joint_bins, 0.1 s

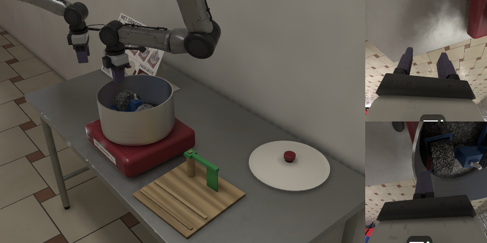R joints 19 14 -94 108 18 -92 -56, 137 30 247, 0 0 -100, -48 -88 0, 0. L joints 28 56 -91 122 30 -68 18, 222 243 263, 0 0 -100, -86 -50 1, 56. Torso joints 651. Base. Camera -1054 -811 987, 75 37 -55, 42 -91 -4

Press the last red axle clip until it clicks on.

128 128 128 128 128 128 128 1 128 128 128 128 128 128 128 151 128 128 128 128
